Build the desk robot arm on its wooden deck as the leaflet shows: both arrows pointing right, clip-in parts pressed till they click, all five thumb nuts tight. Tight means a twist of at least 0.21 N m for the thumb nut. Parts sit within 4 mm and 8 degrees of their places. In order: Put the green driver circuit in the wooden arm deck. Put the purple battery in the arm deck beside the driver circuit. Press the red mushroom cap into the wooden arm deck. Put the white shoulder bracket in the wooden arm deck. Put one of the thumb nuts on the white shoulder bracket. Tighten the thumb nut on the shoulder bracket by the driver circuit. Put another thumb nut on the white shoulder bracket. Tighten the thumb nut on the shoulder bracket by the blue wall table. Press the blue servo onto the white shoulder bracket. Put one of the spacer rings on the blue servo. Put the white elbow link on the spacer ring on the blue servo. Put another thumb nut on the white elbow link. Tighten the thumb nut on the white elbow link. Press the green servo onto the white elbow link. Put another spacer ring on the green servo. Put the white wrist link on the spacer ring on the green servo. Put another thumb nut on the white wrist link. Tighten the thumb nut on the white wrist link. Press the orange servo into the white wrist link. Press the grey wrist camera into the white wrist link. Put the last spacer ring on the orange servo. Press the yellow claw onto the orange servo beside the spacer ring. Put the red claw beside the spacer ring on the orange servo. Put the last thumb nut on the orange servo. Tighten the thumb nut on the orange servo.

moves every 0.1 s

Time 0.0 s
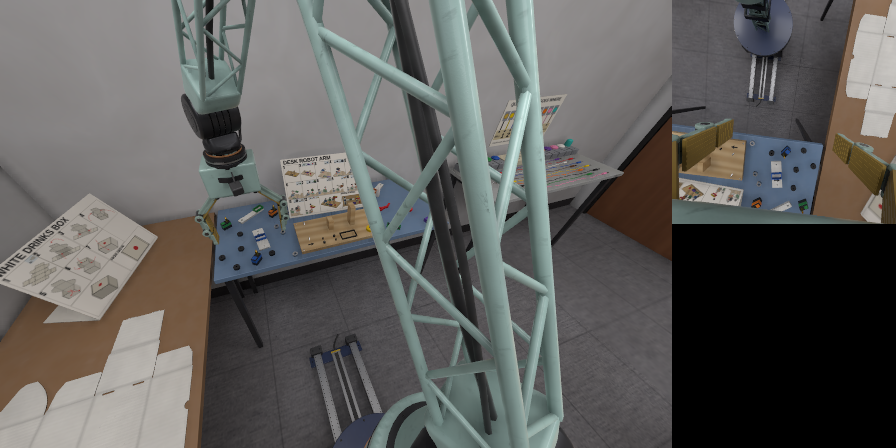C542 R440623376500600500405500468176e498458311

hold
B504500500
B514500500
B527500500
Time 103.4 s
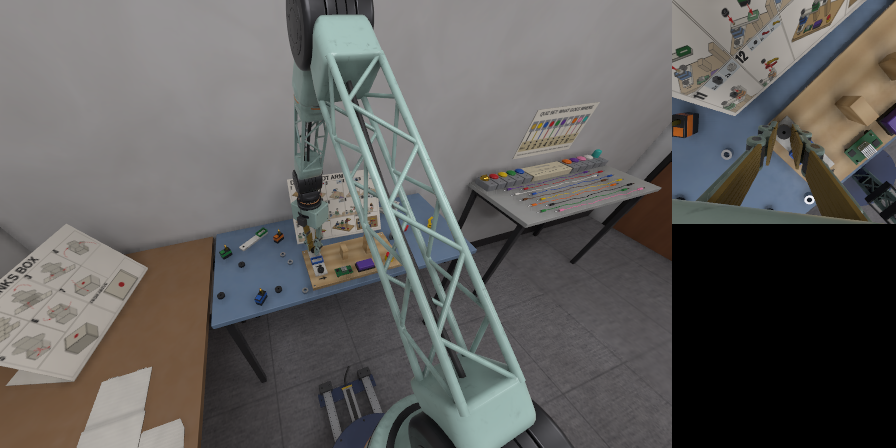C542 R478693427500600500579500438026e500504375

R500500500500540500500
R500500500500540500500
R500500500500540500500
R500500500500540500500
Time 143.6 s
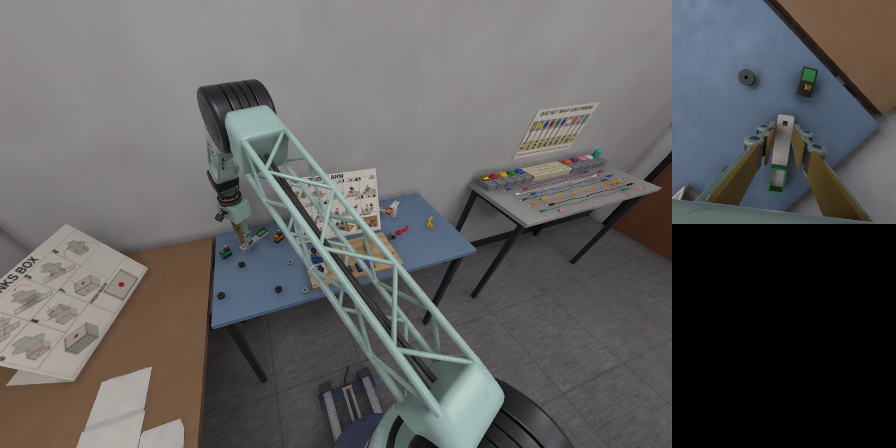C542 R398700442500600500418500558030e455539371

R500500500
hold
hold
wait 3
R500491500
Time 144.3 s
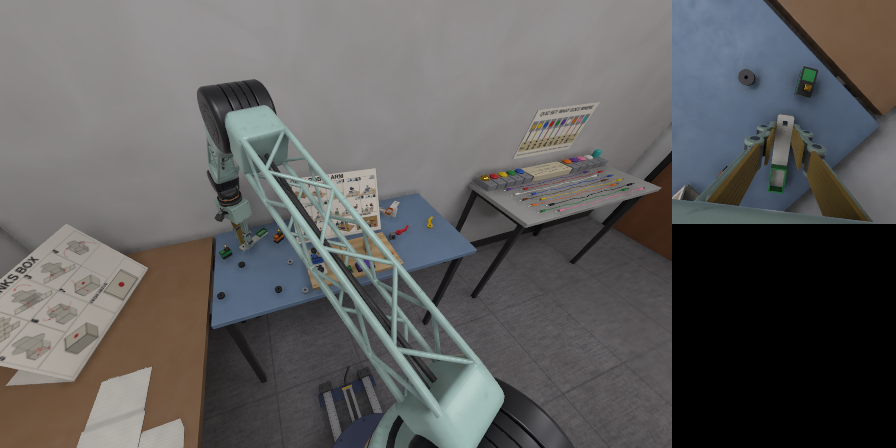C542 R398700442500600500418500558030e455539371

R501481500
R506467498500502500500
R513460496499505500500
R526457492499507500500
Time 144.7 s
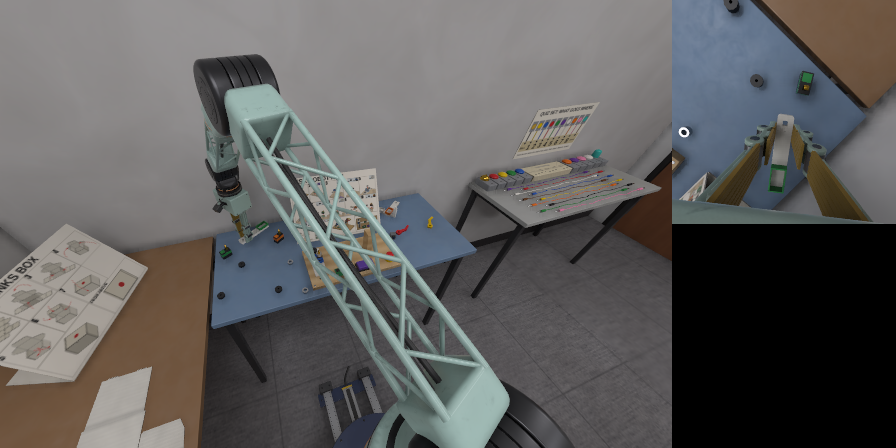C542 R402686441499600501421498562030e459529368

R538460489499508499500
R548468486498510499500
R553476485498511498500
R556485485498512498500
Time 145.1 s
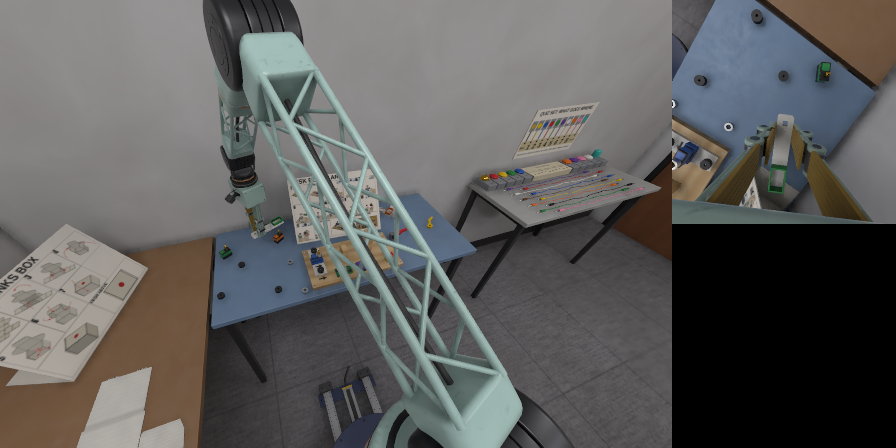C542 R422673435498600502431498572030e472509363

R557489483498513498500
R558493483498513498500
R558495483498513498500
R558497483498512498500
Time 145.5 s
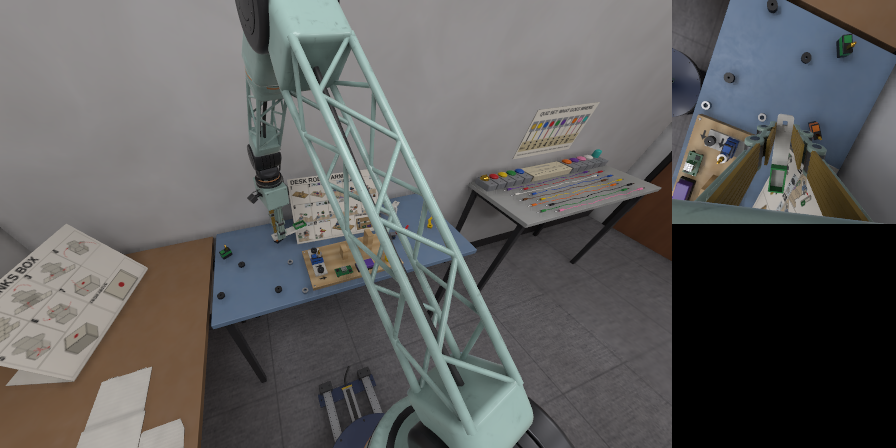C542 R447670428498600501446498584030e485497361

R559498483498512498500
R559498483499512498500
R558498483499511498500
R557499483498510498500
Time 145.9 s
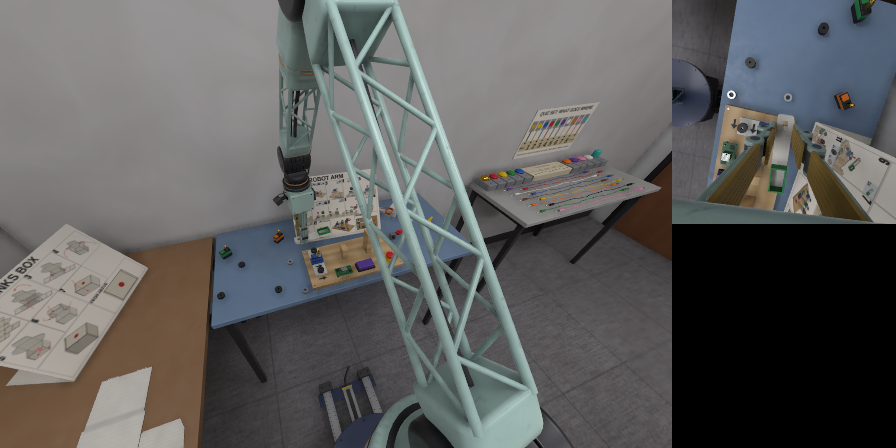C542 R472669421498600502461498592030e499488359

R555503484498508498500
R545510488499506498500
R531516491499504498500
R516515496
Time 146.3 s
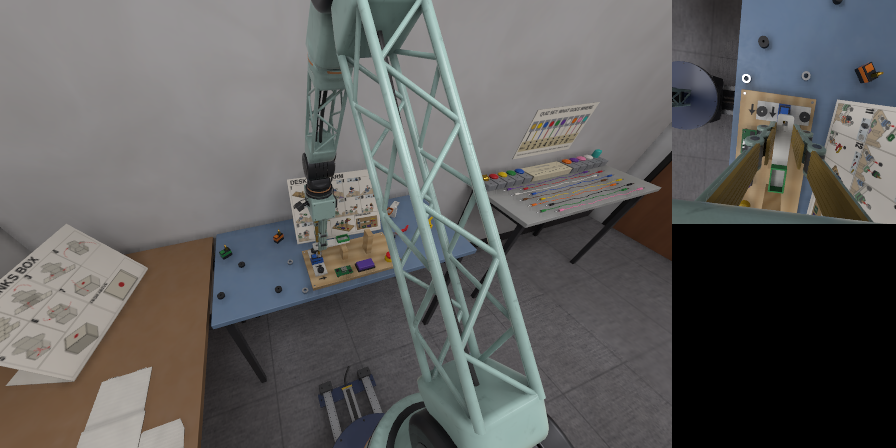C542 R488674416499600500469499595030e510485361

R506510499499501498500
R500505500
R499503500
hold
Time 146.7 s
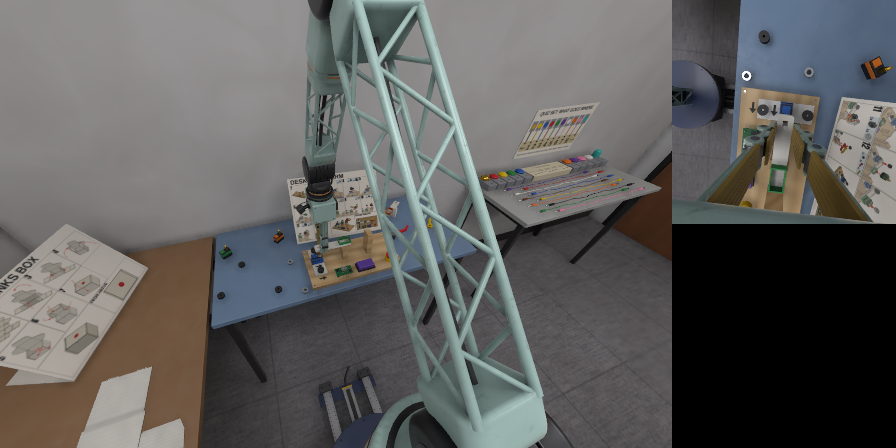C542 R489676416500600500469500595030e509487363

hold
R500501500
R500502500
R500504500
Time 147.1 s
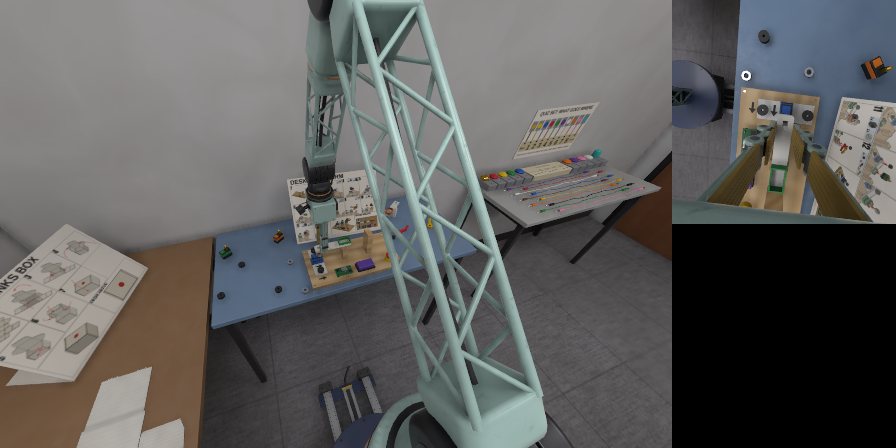C542 R489676416500600500469500595030e509488363

R500505500
R500506500
R500506500
R500506500
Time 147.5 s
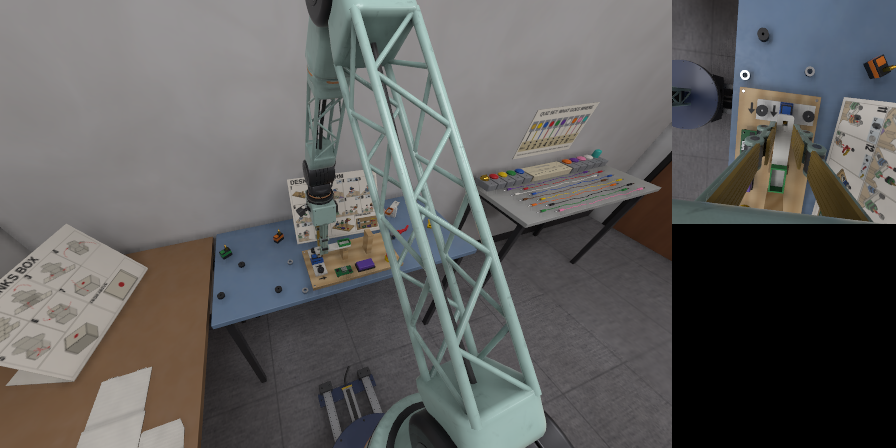C542 R489679416500600500469500595030e508489365

R500506500
R500505500
R500505500
R500505500
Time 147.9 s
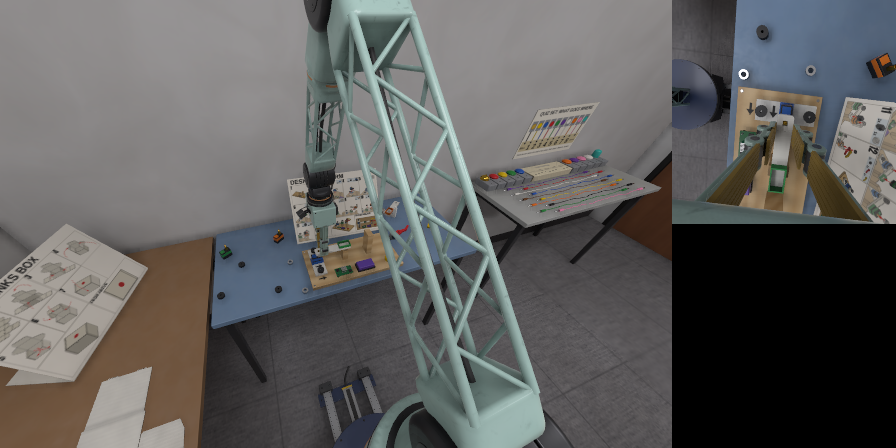C542 R489681416500600500469500595030e508491366

R500506500
R500504500
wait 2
R500501500500500500510
R500500500500500500509
